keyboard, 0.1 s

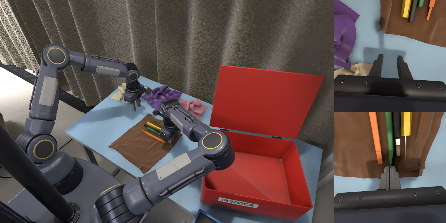R 17 847 626, 0 100 0, 54 0 84, 1. L -165 801 814, 0 100 -1, -53 0 -85, 30. Base. Camera 868, 0 72 70, 100 0 0

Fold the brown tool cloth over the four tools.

R> a2 w1 z5
